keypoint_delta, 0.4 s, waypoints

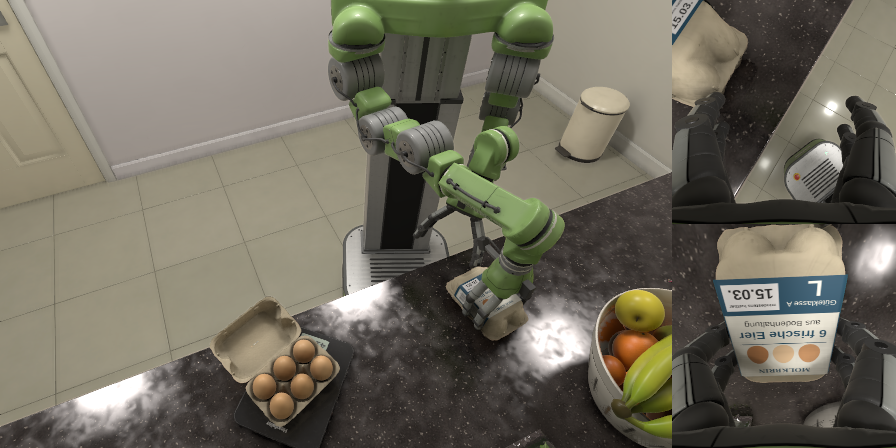R 321 812 484, 0 100 0, 88 0 48, 97, tips 18 -57 147, 18 56 147, -18 58 147, -18 -57 146. L 254 824 651, -36 80 -48, -80 0 60, 126, tips 18 74 146, 18 -72 147, -18 -74 147, -18 74 147. Camera 860, -1 75 66, 100 1 0

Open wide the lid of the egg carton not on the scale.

R497499497521503514491497497t500527499i500461497m500461498r500542496 L500507498501500504499500501t501499500i500496498
